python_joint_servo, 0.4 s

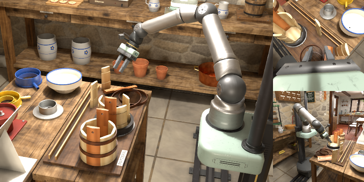R joints 69 53 47 85 2 51 -87, 581 -281 191, 39 46 -79, 76 -65 -1, 40. Torso joints 501. Base. Camera 187 1356 1042, 15 -85 -50, -98 -20 4
arm.servo_j([1.211, 0.925, 0.826, 1.483, 0.032, 0.883, -1.524])
arm.gripper.move(0.040)
torso.move(0.501)
base.move(0.000, 0.000, 0.000)

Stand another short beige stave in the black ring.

arm.servo_j([1.037, 1.106, 0.733, 0.997, -0.048, 1.147, -1.523])
